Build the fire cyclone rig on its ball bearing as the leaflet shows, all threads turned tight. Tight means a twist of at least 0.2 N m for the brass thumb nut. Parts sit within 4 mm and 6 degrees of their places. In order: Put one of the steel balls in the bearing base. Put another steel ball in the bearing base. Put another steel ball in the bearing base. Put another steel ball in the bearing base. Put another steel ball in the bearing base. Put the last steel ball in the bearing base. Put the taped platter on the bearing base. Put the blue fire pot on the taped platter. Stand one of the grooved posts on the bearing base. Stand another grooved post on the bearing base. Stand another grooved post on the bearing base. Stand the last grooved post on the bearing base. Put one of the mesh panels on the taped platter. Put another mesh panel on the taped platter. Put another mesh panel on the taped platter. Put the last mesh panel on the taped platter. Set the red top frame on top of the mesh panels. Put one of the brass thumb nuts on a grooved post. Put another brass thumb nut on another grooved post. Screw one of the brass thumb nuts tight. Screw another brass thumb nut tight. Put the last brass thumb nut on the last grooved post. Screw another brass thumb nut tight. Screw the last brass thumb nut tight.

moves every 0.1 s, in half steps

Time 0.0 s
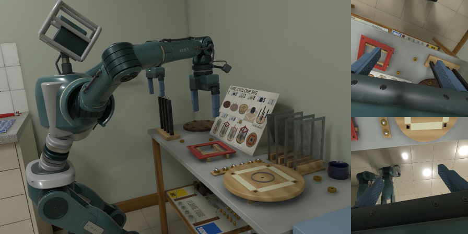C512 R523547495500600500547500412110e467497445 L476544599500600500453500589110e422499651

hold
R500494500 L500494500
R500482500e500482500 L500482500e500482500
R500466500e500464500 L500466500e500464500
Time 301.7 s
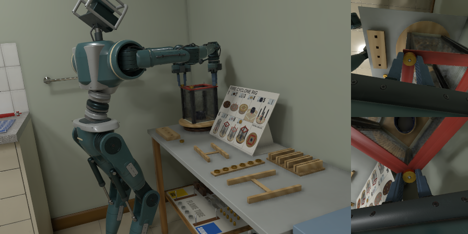C512 R556551691501600499533501594025e521501625 L509550711500600500598500520025e435497729

R500500500500546500500 L500500500500546500500
R500500500502586501500e501496498 L500500500500586500500e498500501
R501500502502604499500 L500500500500604500500
R501500502500608500500 L500500500500608500500
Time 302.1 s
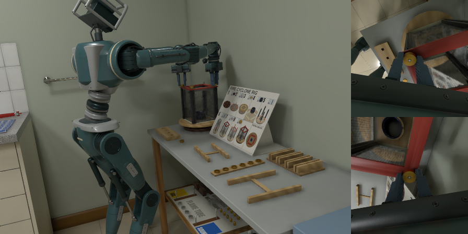C512 R556551691501600499577500564025e521501625 L509550711500600500595500467025e435497729

R501500502500610500500 L500500500500610500500
R500500500502604499500 L500500500500604500500
R500500500502578499500 L500500500500578500500
R500500500500550500500e501494498 L500500500500552500500
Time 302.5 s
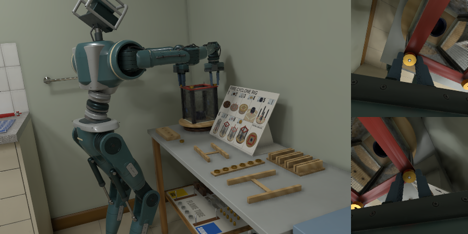C512 R556551691501600499600499497025e521502625 L509550711500600500549500413025e435497729

R500500500500538500500 L500500500500538500500
R500500500500536500500 L500500500500536500500
R500500500500536500500 L500500500500536500500
R500500500500540500500 L500500500500540500500
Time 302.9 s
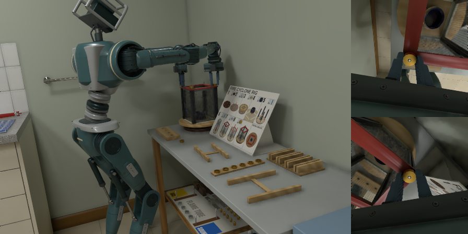C512 R556551691501600499595499469025e521501625 L509550711500600500522500403025e435497729

R500500500500566500500 L500500500500566500500
R500500500500594500500 L500500500500594500500
R500500500500606500500 L500500500500606500500
R500500500500608500500e499496498 L500500500500608500500
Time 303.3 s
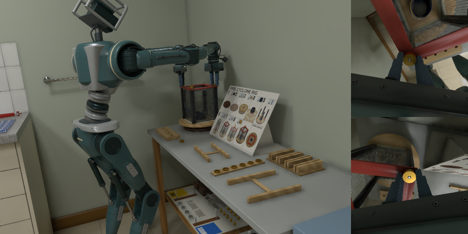C512 R556551691501600499559499419025e520502625 L509550711500600500461500408025e435497729

R500500500502610499500 L500500500500610500500
R500500500502606499500 L500500500500606500500
R500500500500594500500 L500500500500592500500
R500500500500582500500 L500500500500578500500
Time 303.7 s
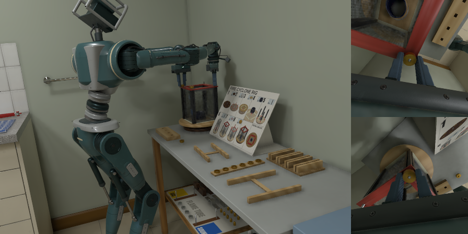C512 R556551691501600499486499401025e520502625 L509550711500600500408500461025e435497729

R500500500502576501500 L500500500500570500500
R500500500500570500500 L502500499500566500500
R500500500500552500500 L502500499500550500500
R501500502500534500500 L500500500500532500500
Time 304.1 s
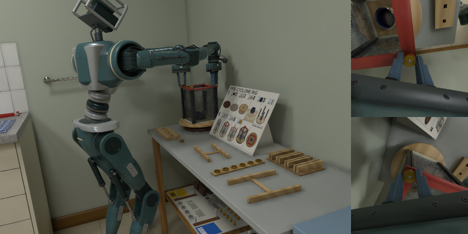C512 R556551691500600499441499419025e520503625 L509550711500600500400500506024e435498728

R502500501500526500500e499492498 L500500500500522500500
R500500500500524500500 L500500500500522500500
R500500500500524500500 L500500500500522500500
R500500500500526500500 L500500500500522500500
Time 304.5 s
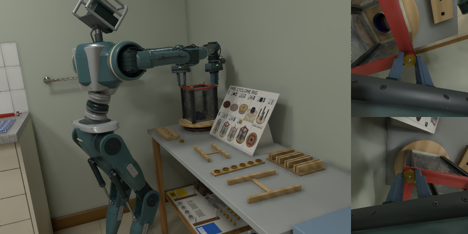C512 R556551691500600499427499432024e520502625 L509550711500600500403500523024e435498729

R500500500500492500500 L500500500500494500500
L500500500500484500500
hold
hold
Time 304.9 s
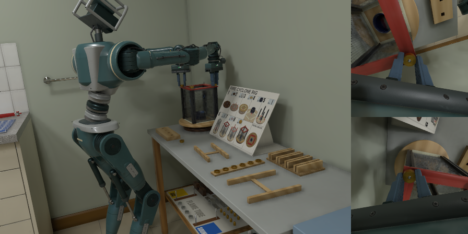C512 R556551691500600499429499430023e520502625 L509550711500600500402500521024e435498729

hold
hold
R500500500500508500500 L501500502500508500500
R500500500500518500500 L501500502500518500500
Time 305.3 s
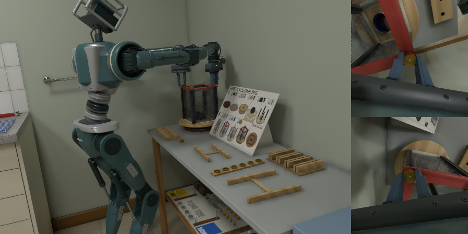C512 R556551691500600499427499431023e520502625 L509550711500600500403500522024e435498729

R500500500502524499500 L500500500500524500500
R500500500502524499500 L500500500500524500500
hold
R501500502500506500500 L499500498500506500500
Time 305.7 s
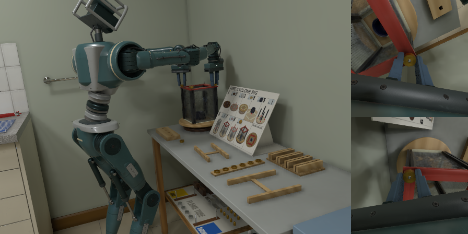C512 R556551690500600500419500442023e521503624 L509550712500600500406500535024e435498729

hold
hold
L500500500500510500500
L501500502500516500500
